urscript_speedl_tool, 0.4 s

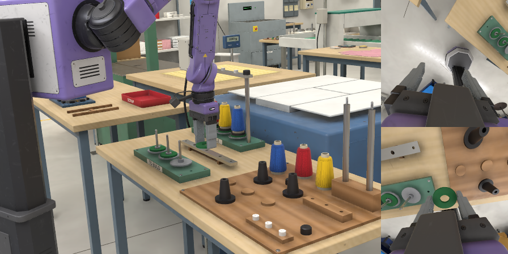R 21 414 1426, 0 100 -1, 48 -1 -88, 58. L -473 171 1760, 0 100 0, 81 0 -59, 94. Base. Camera 534, -1 25 97, 100 6 0

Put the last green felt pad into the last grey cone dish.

speedl(in_tool([-0.029, -0.215, -0.002, 0.00, 0.00, 0.00]), a=5) # right
rq_move(111) # right
speedl(in_tool([0.000, 0.000, 0.000, 0.00, 0.00, 0.00]), a=5) # left
rq_move(0) # left
set_base([0.000, 0.000, 0.000])
